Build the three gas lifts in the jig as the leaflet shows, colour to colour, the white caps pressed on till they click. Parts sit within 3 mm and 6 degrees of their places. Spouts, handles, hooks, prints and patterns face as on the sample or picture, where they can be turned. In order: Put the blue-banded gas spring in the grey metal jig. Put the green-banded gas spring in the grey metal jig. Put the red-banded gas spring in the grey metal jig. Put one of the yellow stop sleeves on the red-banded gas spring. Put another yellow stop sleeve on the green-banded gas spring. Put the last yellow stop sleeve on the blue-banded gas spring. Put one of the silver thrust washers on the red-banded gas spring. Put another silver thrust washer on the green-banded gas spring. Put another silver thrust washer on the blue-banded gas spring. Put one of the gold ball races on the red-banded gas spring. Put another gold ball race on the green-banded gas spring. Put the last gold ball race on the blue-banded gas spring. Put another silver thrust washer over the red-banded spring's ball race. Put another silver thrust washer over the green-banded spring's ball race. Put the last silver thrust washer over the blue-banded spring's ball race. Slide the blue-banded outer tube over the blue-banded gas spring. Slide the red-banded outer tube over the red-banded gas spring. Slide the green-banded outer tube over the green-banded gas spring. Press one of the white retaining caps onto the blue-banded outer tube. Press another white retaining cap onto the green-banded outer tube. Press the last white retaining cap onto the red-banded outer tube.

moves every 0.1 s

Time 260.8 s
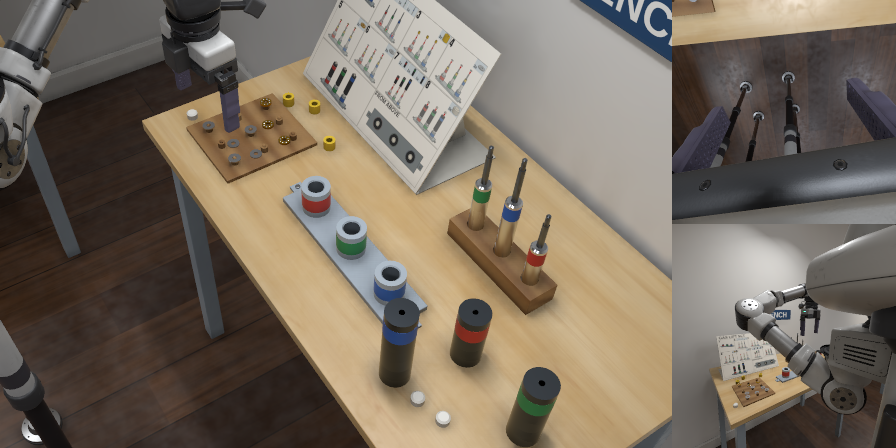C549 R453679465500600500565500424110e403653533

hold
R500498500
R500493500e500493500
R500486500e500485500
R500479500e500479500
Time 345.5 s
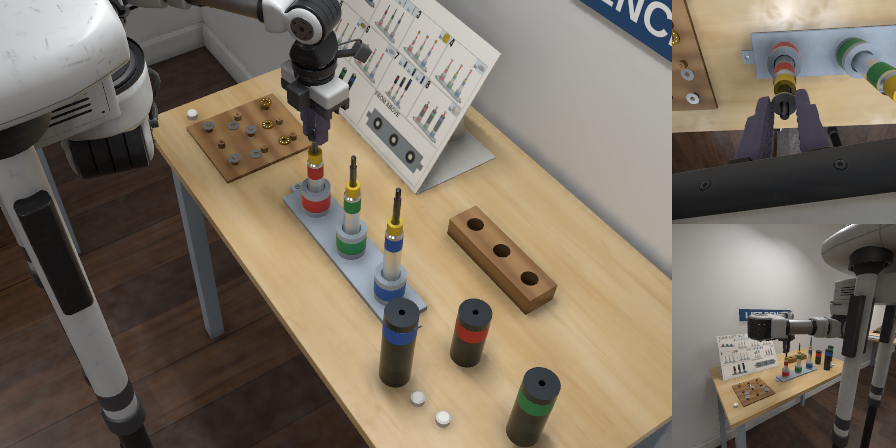C549 R491718492500600500568500427021e407664524

R500503500
R500500500
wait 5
R500500500500500500511
hold
hold
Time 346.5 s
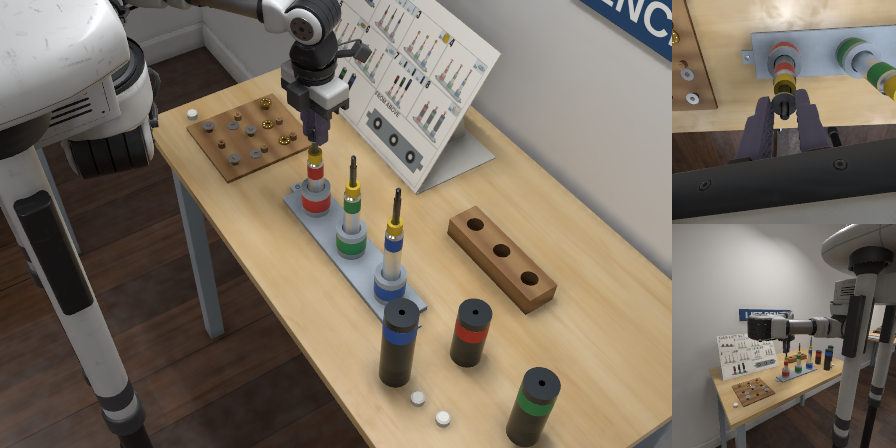C549 R491718492500600500568500427021e407664524

hold
hold
hold
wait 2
R500491500
R499482501
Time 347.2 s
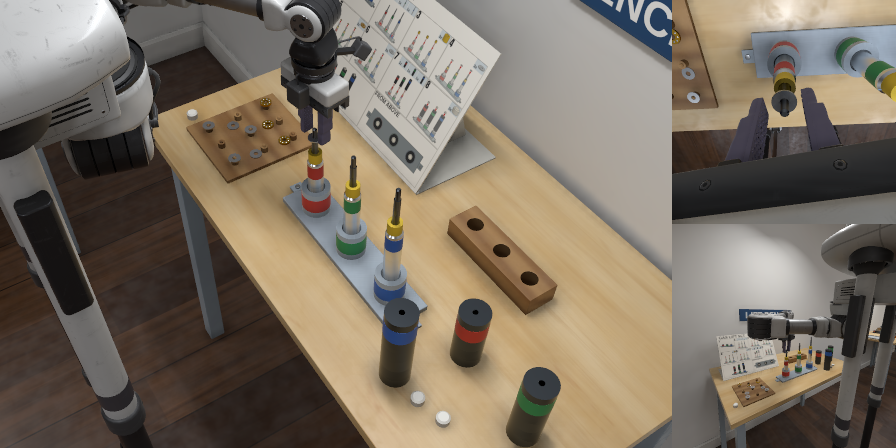C549 R491716492500600500568500427032e407664524

R493478505
R486482511
R479492518
R474503522
R471516523
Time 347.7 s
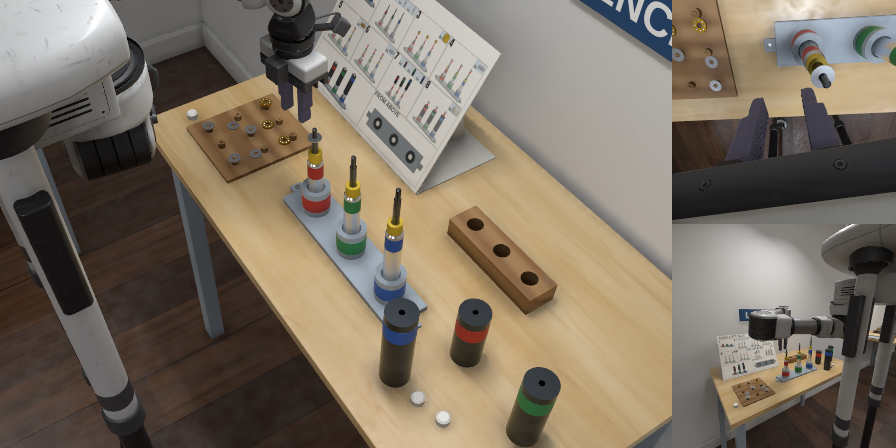C549 R483711498500600500568500427032e396662521

R471527522
R471535521
R472538521
R472539520
R473540519
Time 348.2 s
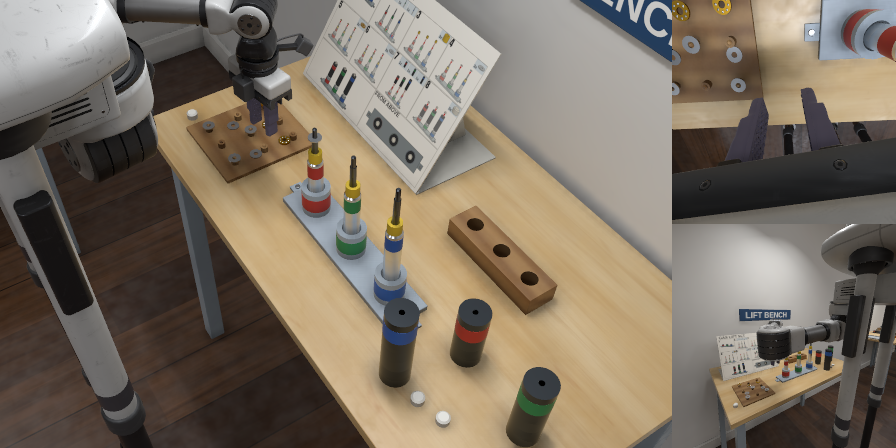C549 R466730511500600500568500427032e377671512

R473540519e474518480
R473539519e477518480
R474537519e480516481
R477534517e484512484
R483526513e488508488
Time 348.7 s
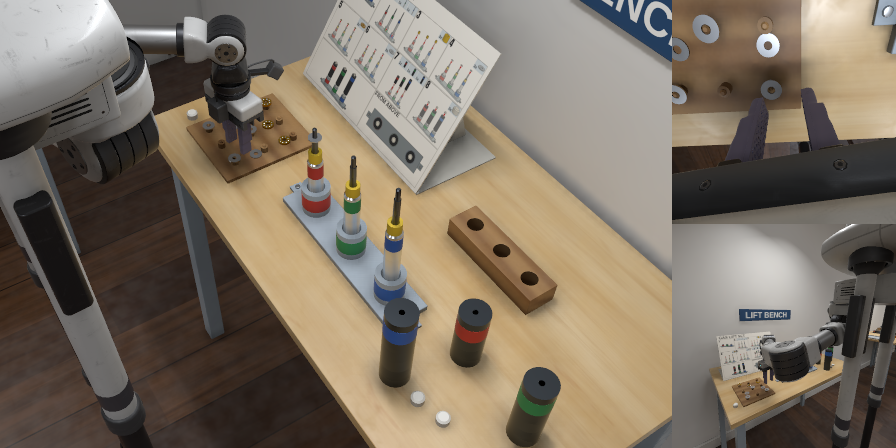C549 R453750520500600500568500427032e366680502

R488518508e493506492
R494509504
hold
hold
hold
R500506500
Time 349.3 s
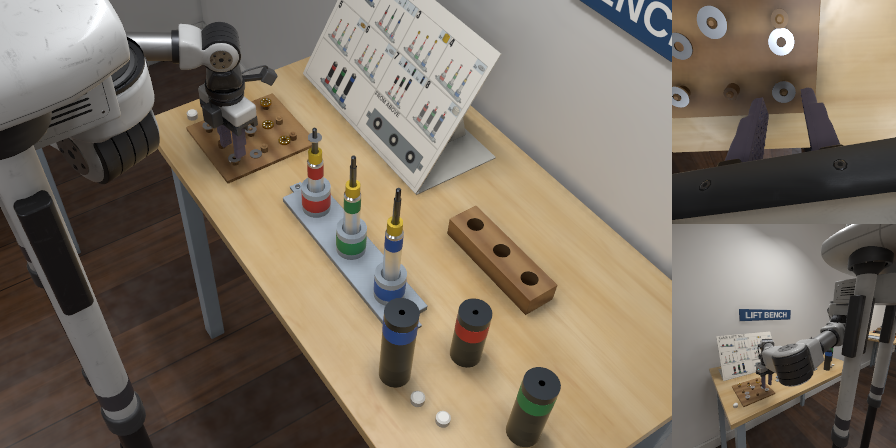C549 R451753521500600500568501427032e364681500

R500513500
R500515500
R500511500
R500506500
hold
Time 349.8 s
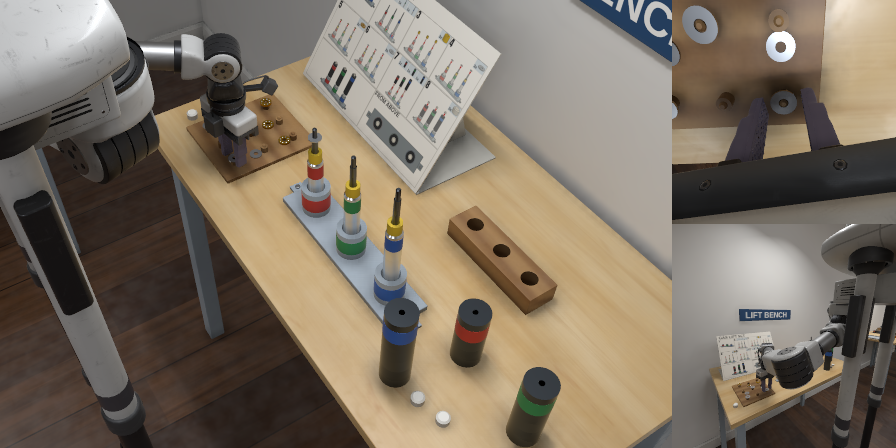C549 R451759521500600500568501427032e365683500

hold
R500500500500500500468
hold
hold
hold
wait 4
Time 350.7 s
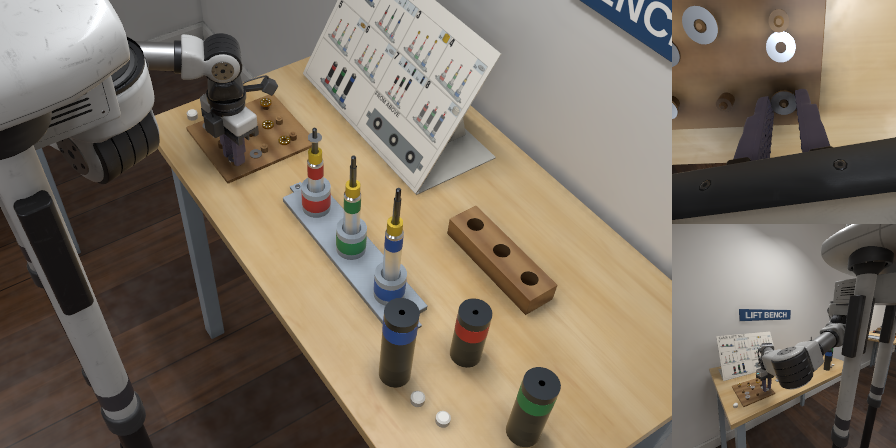C549 R451759521500600500568501427022e365684500

R500490499
R502478497
R509468489e502489505
R516462480e508491509
R522460473
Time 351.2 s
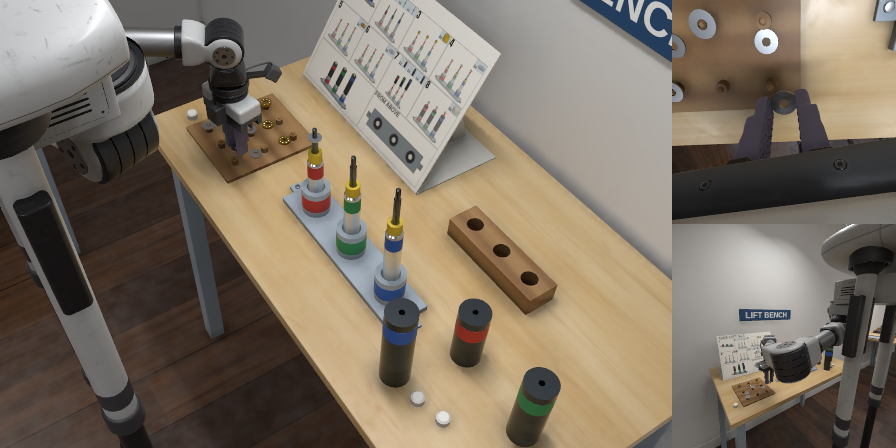C549 R454747517500600501568501427022e366679502

R525460469
R526462467
R527462466
R527463466
R528463466e537487524
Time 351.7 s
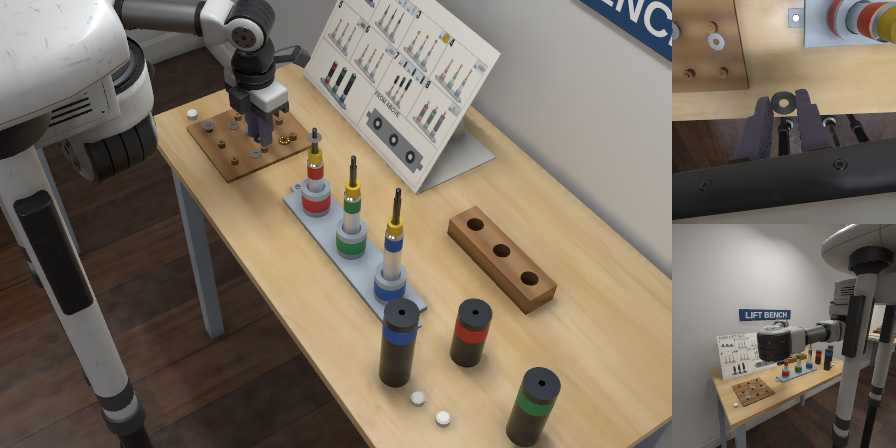C549 R468726500500600501568501427022e379671513

R529464467
R530465468
R534467469
R538470469
R542475470
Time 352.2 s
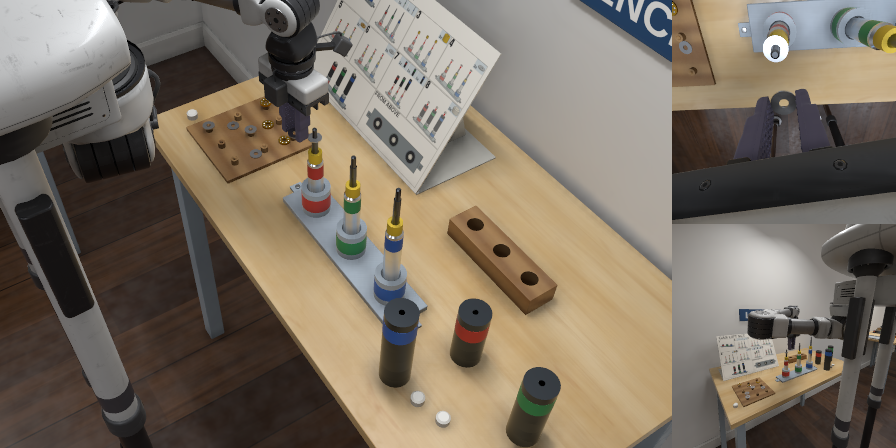C549 R483710485500600501568501427022e405661524

R543480472
R542487474
R538493477
R530499482
R521501488
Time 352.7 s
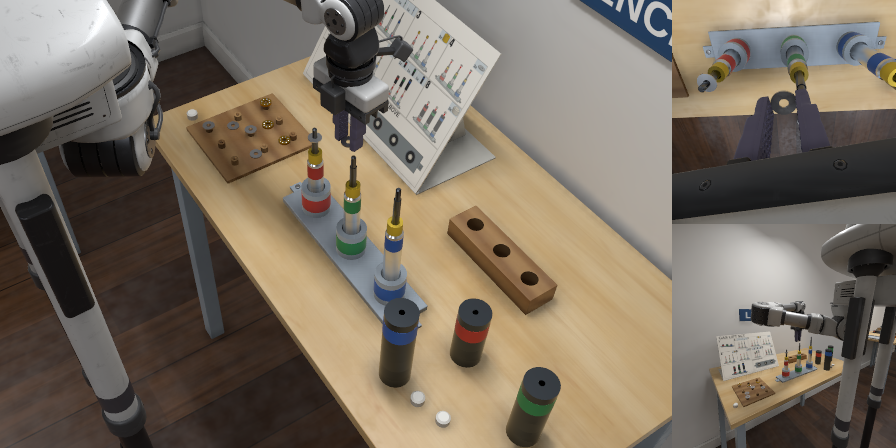C549 R506702471500600500568501427022e434653525

R511501494
hold
hold
hold
R499501499
R498502498
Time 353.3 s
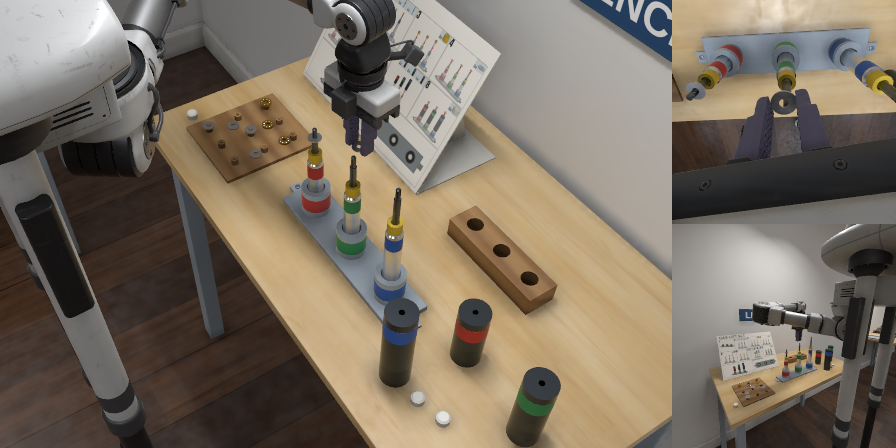C549 R508702469500600500568500427022e437653524

R497503497
R496503497
R496503497
R497503497
R498504497
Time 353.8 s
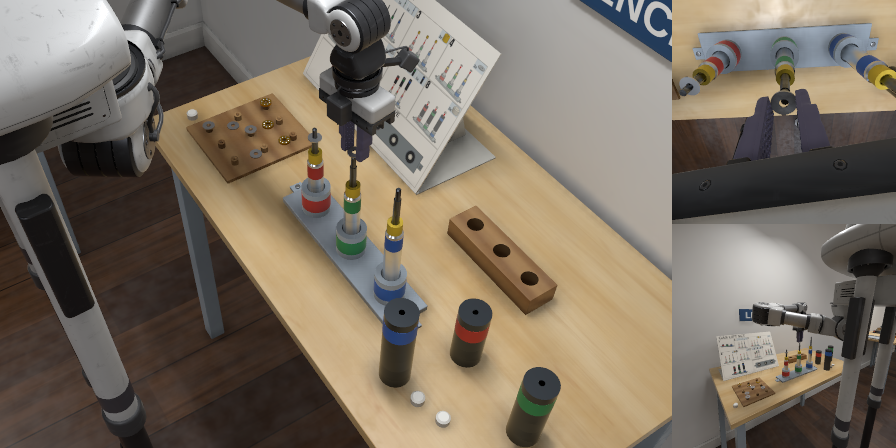C549 R507704467500600500568500427022e437654525

R499505498
R499505500
R499505500
R500505500
R500506500
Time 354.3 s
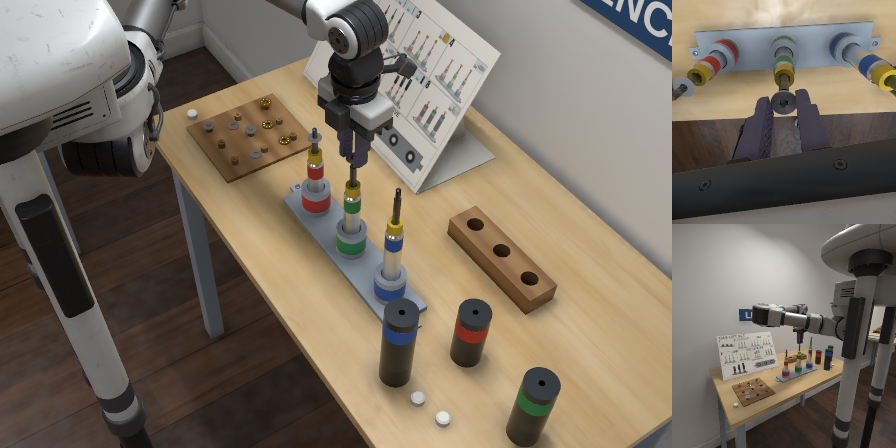C549 R506707467500600500568500427022e437655525

R500506500
R500505500
R500505500
R500505500
R500506500
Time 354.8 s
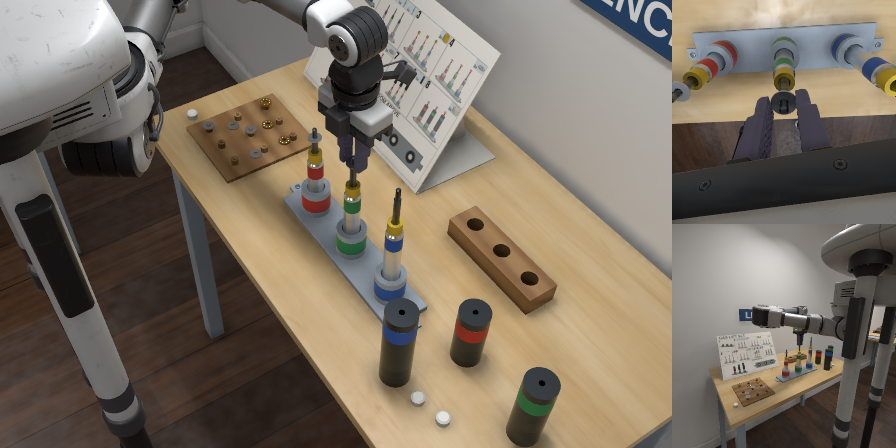C549 R506710467500600500568500427022e437656525

R500506500
R500504500
R500500500
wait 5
R500500500500500500510
hold
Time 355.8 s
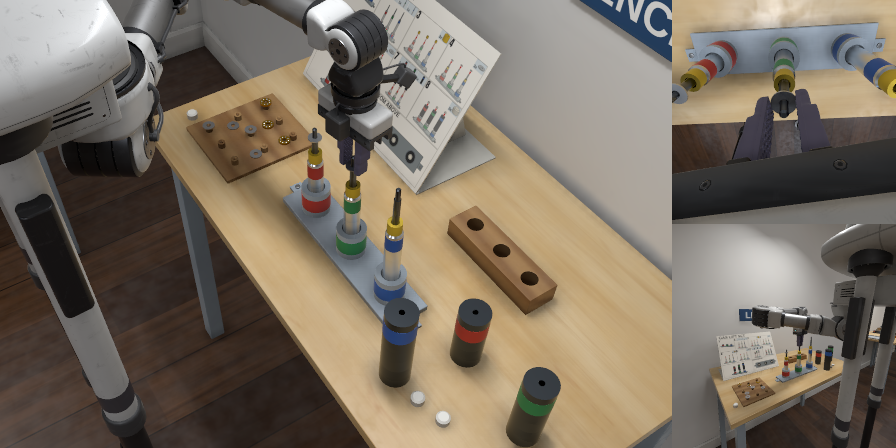C549 R506711467500600500568500427022e437657525

hold
hold
hold
hold
R500490500
R499481501
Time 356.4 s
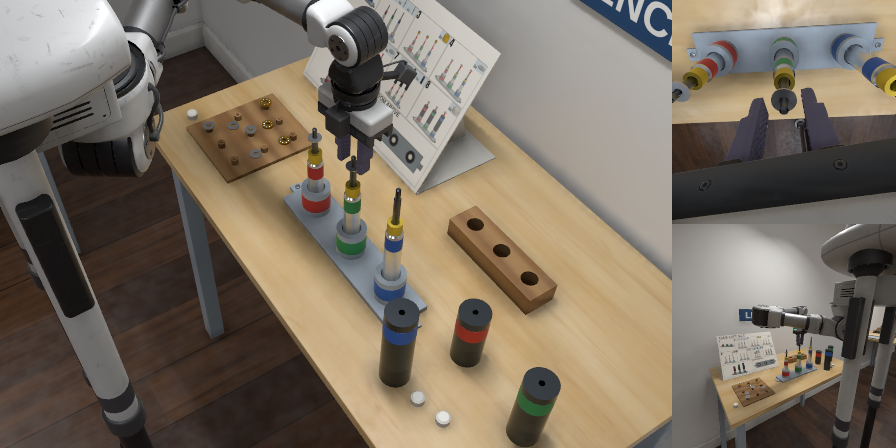C549 R506709467500600500568500427032e437656525

R492478505500501500500
R484482511
R476492517500501500500
R470503521
R466515525500501500500
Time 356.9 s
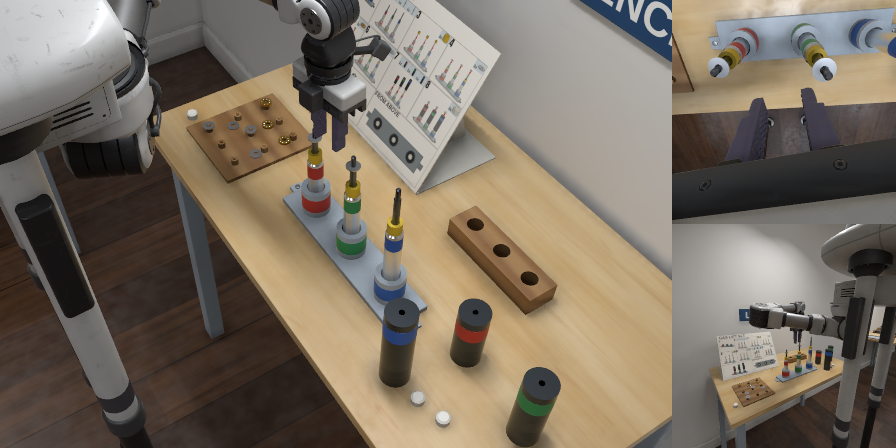C549 R495704475501600500567500426032e424655525

R465522527
R465528528500502501500
R467530529
R471532531
R474533534500501500500
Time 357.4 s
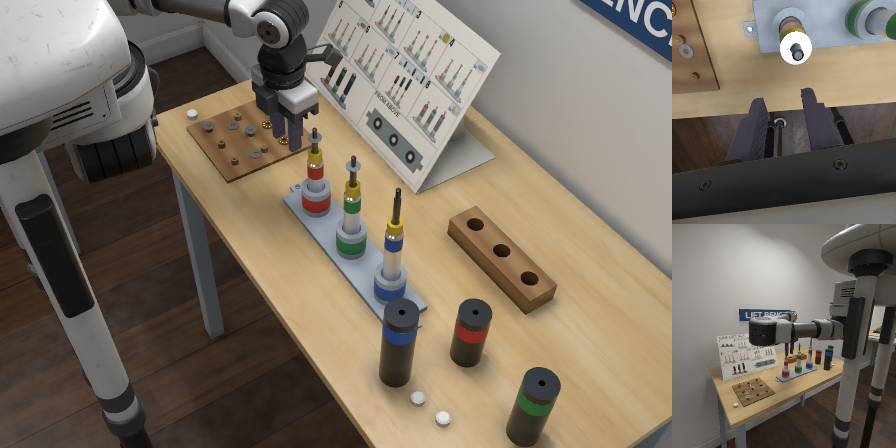C549 R478719490500600500565500424032e395666521

R478533536500502500500
R480533538
R482534538501501500500
R484535538501501500500
R485535538501502500500e483514488
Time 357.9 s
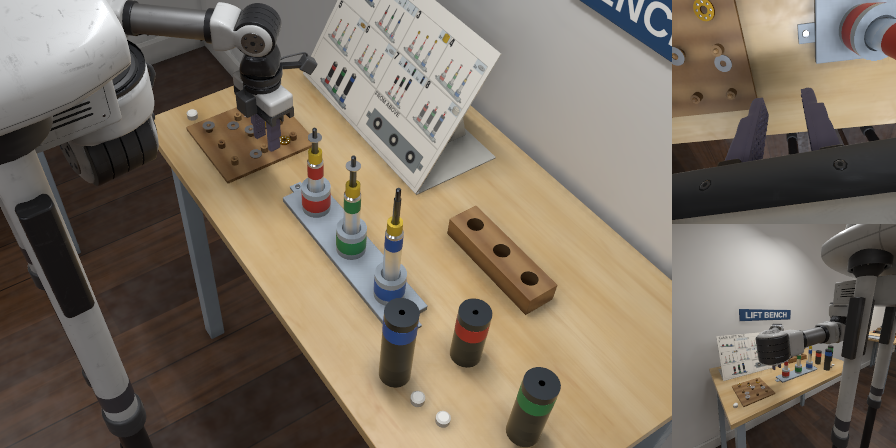C549 R468737510500600500563500422032e378675512

R485534538e486514489
R485533536500501500500e490512491
R487530533e492511493
R490524526501501500500
R493515517
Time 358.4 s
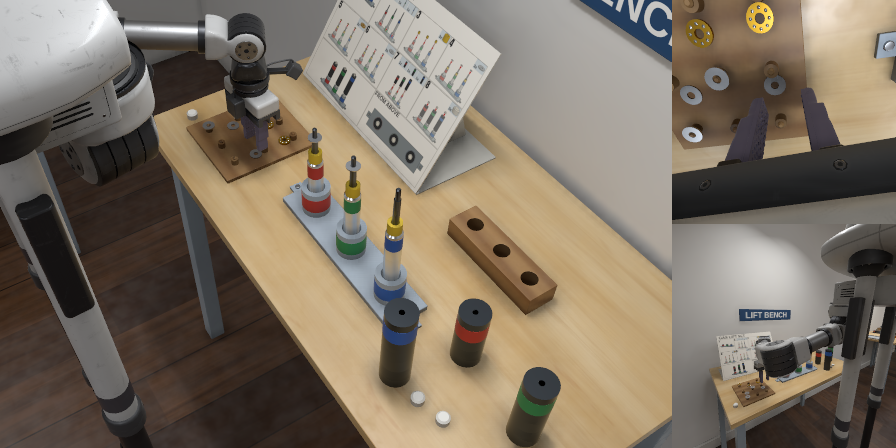C549 R461752526500600500561500421032e374681508

R496507509
hold
hold
hold
hold
R500506500
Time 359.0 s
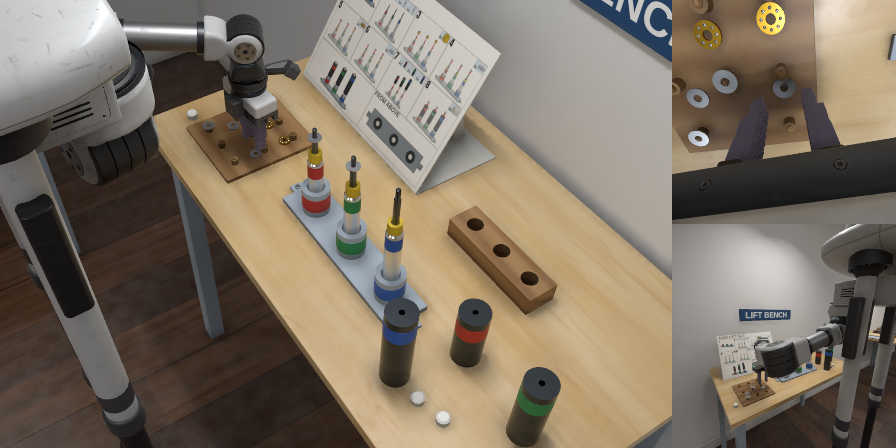C549 R460754528500600501561501421032e373681508

R500513500
R500516500
R500515500
R501513500
R500511499
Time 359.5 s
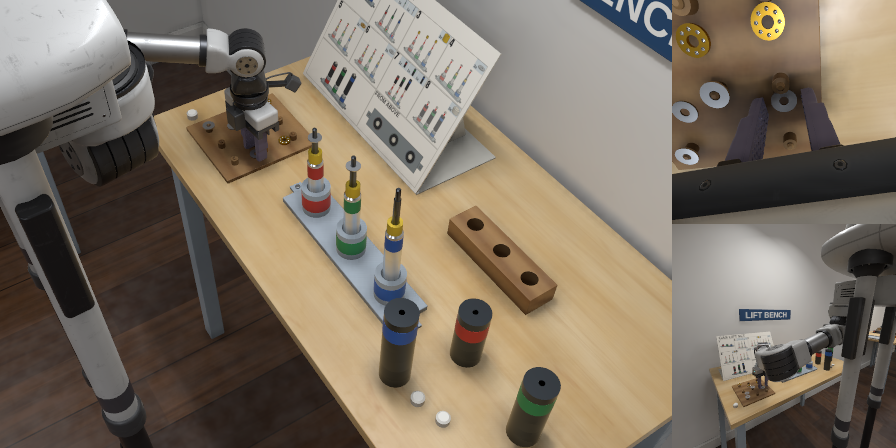C549 R460761528500600501561501421032e374684508

R500506500
hold
hold
R500501500500500500468
hold
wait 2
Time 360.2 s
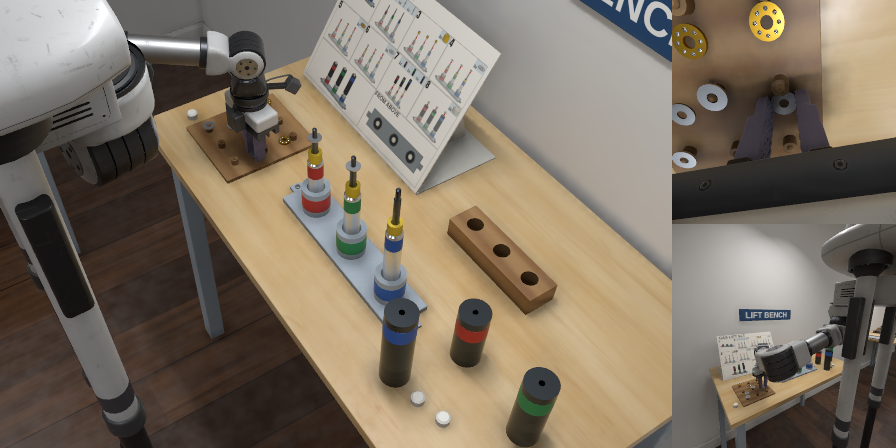C549 R460762527500600500561501421022e374685508

hold
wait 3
R500491500e500498500
R501480500e497493500
R505469497e501489503
R511465493
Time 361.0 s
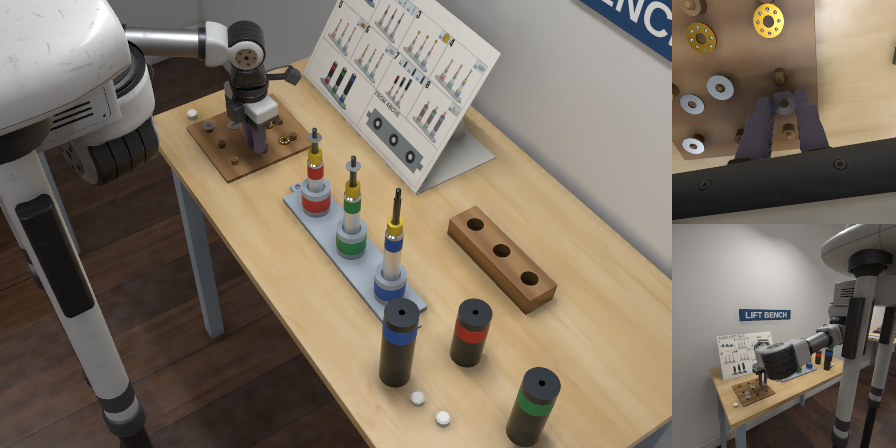C549 R461754527500600501561501421021e374683508

R522464486
R532465481
R537465477
R538467475
R538469474
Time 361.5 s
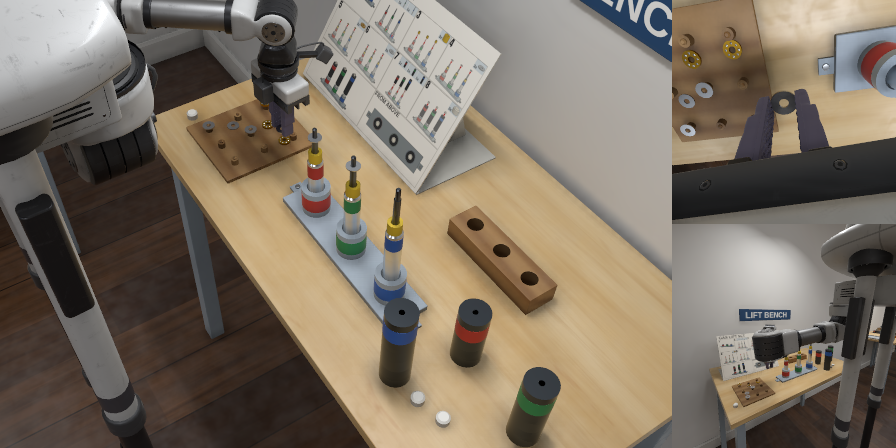C549 R477736517500600501561501421021e387675517

R539471472e543492517
R538472470
R537473467
R535474465
R533475462
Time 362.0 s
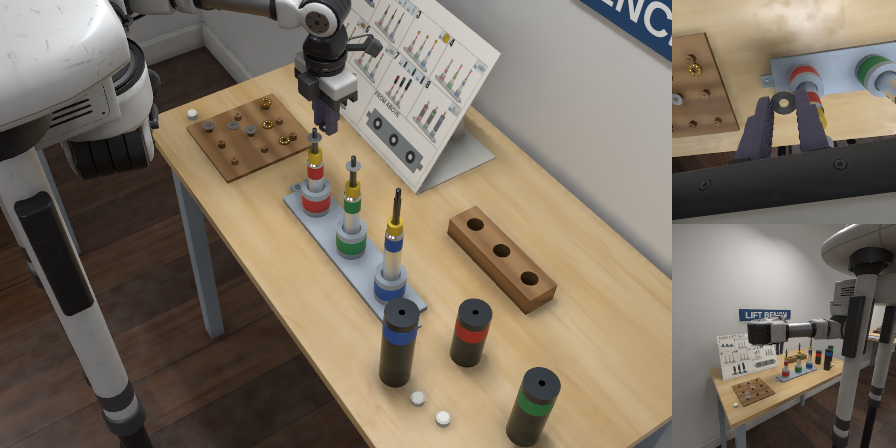C549 R497721501500600501561501421021e410669525

R530475460
R528475459
R527475458
R526476457
R525476456
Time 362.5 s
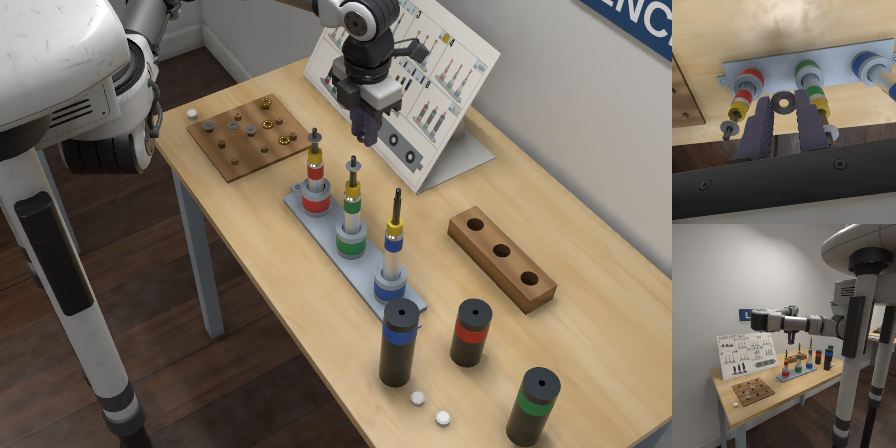C549 R512708479500600501561501421021e435660525

R523476455
R520477453
R517479452
R513483454
R510488458
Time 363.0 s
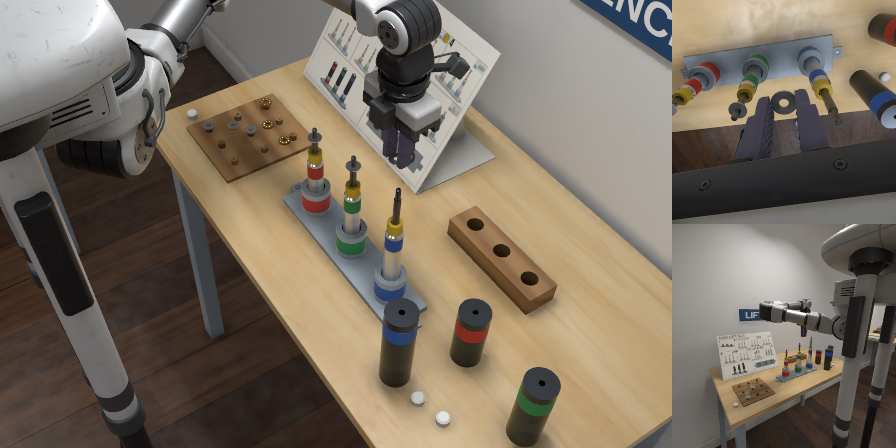C549 R522697455500600501561501421021e459650518

R506494467
R503498476
R501499487
hold
R500500500
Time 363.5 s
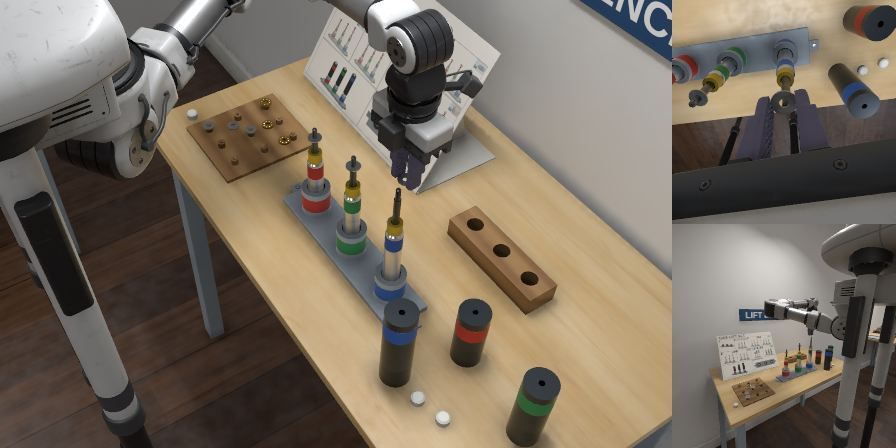C549 R524695444500600501561500421021e468648514

hold
hold
R499501499
R497502498
R496503497
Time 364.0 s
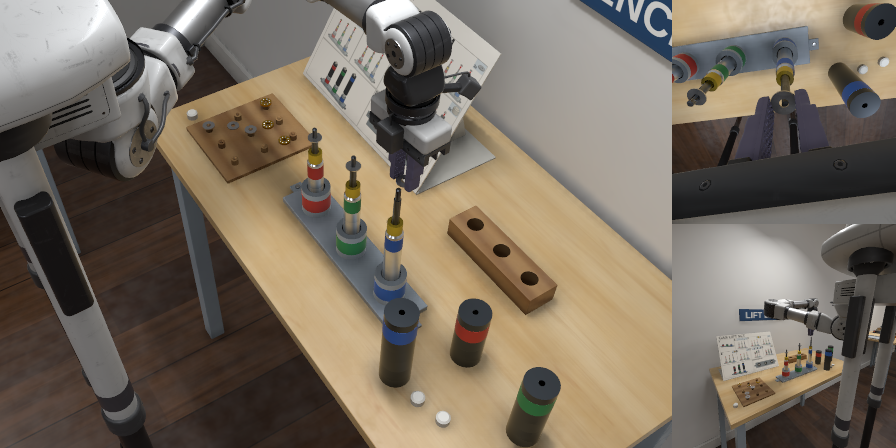C549 R523695444500600500561500421021e468648514

R496503497
R496503498
R497504498
R498504499
R499505499
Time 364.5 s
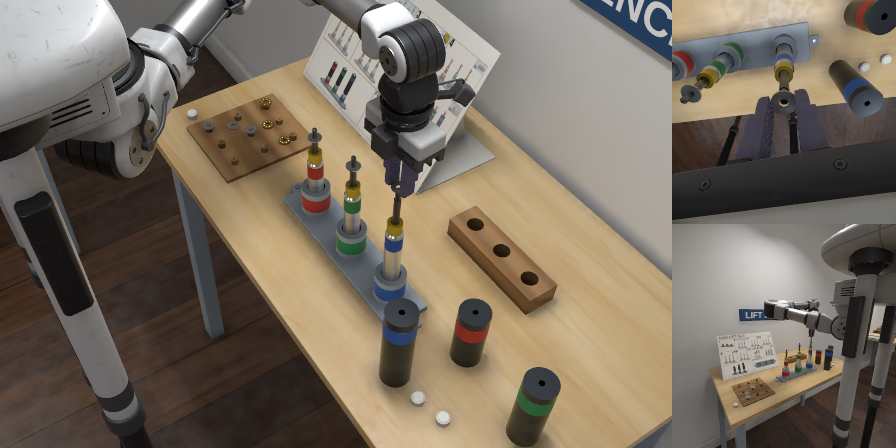C549 R522697443500600500561500421021e468649514

R499505500
R500506500
R500506500
R500506500
R500505500
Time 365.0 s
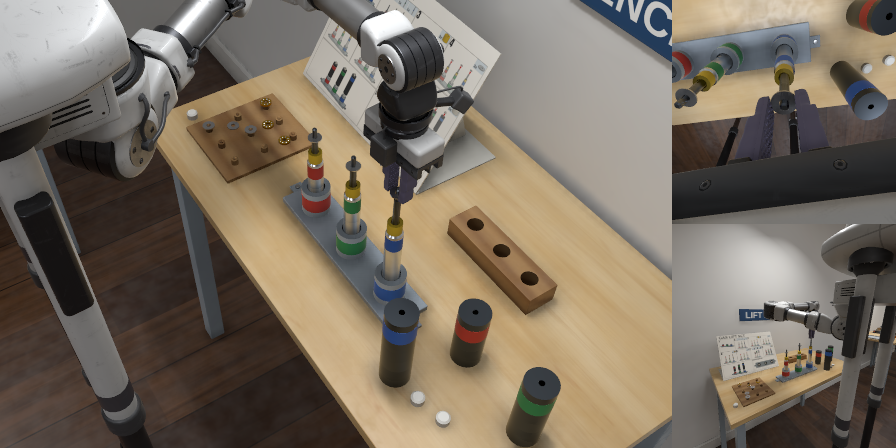C549 R522700443500600500561500421021e468650514

R500505500
R500505500
R500505500
R500505500
R500505500
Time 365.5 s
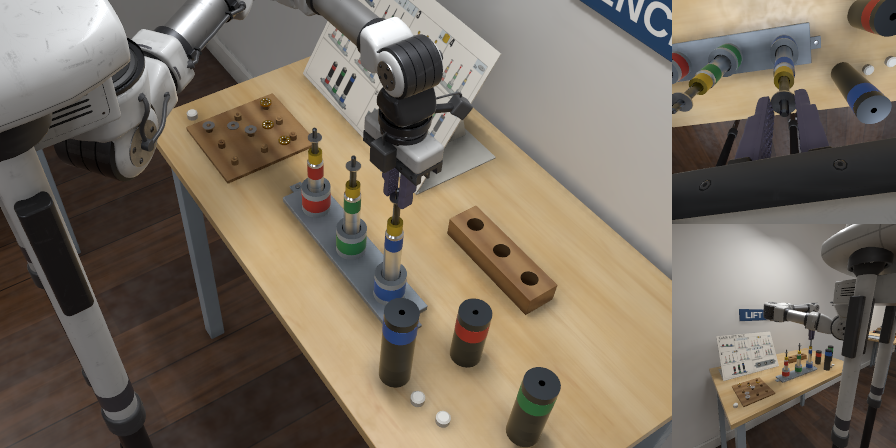C549 R522703443500600500561500421021e468651515

R500504500
R500500500
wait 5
R500500500500500500511
hold
hold
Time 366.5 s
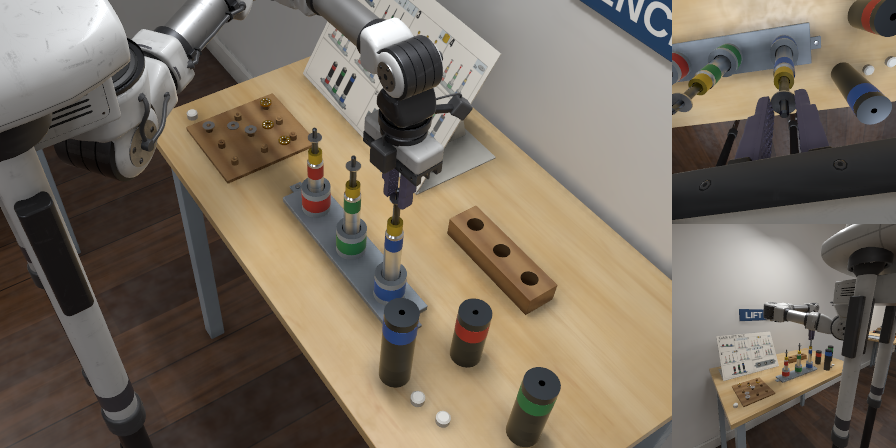C549 R522703442500600500561500421021e468652515

hold
hold
hold
hold
hold
R500490500
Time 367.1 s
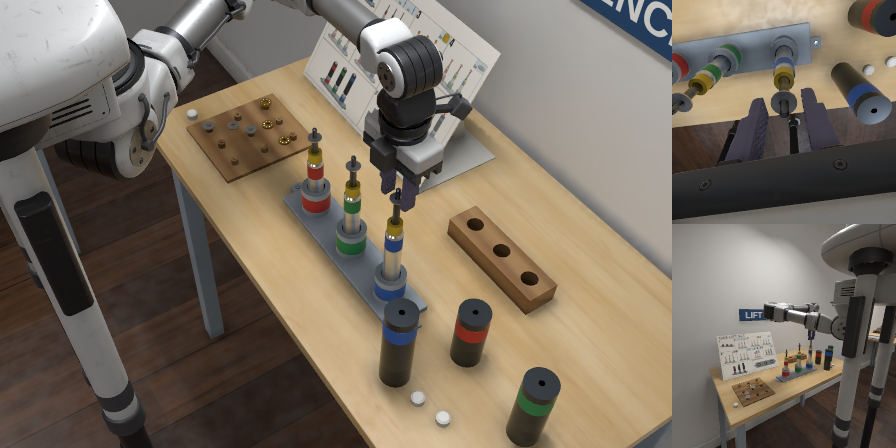C549 R522703442500600500561500421032e468652515

R500480502
R499479512
R498485522500501500500
R496495532
R495504537
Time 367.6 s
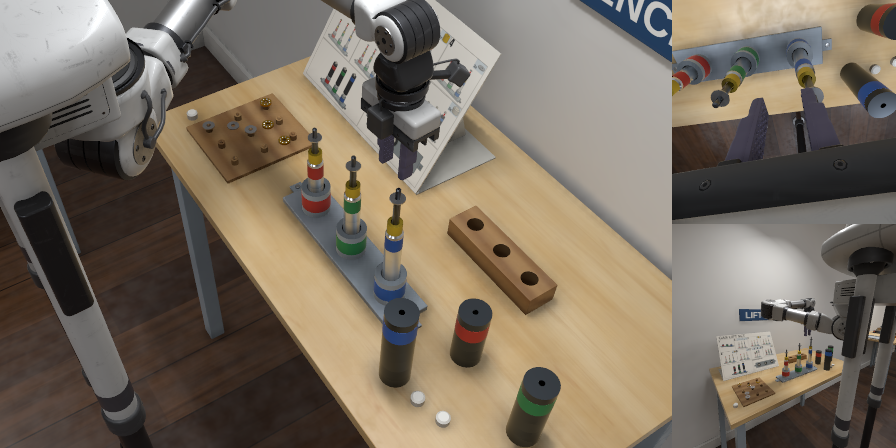C549 R520696453500600500560500420032e461649517

R492513543500501500500
R489520546
R486525547500501500500
R483527545500501500500
R481529544
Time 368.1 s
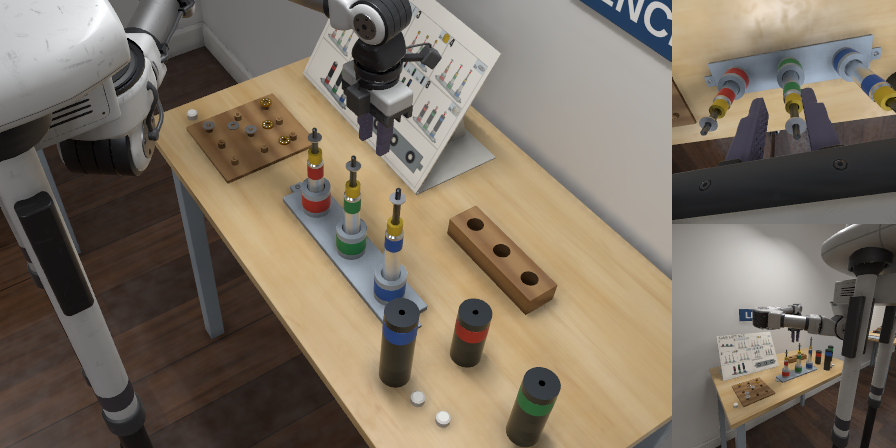C549 R513707476500600500559500419032e440658525

R479529543500501500500
R479529543
R478529542501501500500
R478529542501502500500
R478529542
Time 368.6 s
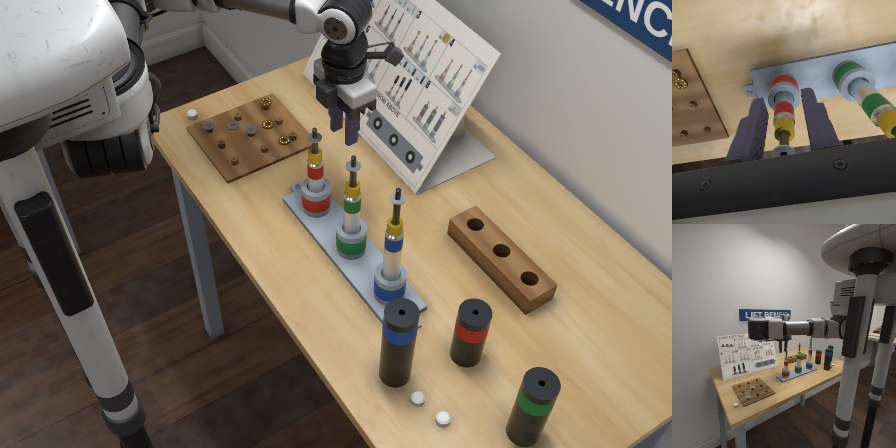C549 R502723499500600500557500418032e417668526

R477530541
R476530541500501501500e466516493
R475530540
R474530539500501500500
R472530538
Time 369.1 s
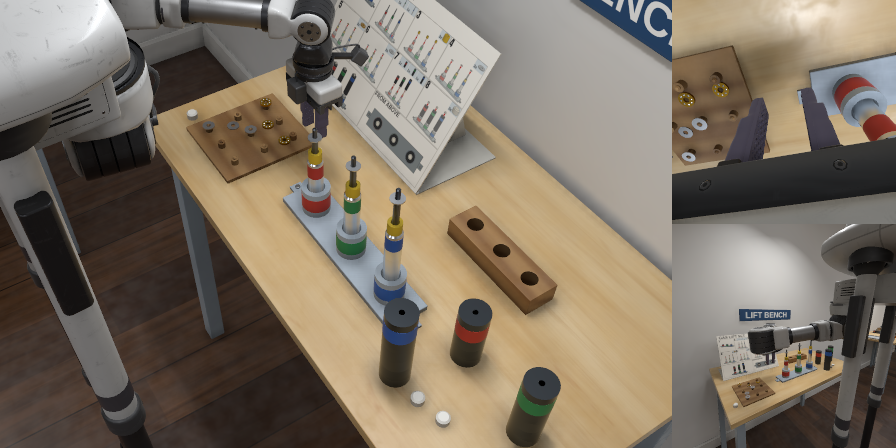C549 R488739520500600500555500417032e400675522

R471529537501501500500
R472528535501501500500e475512489
R474526532
R480521525500501500500
R486514517
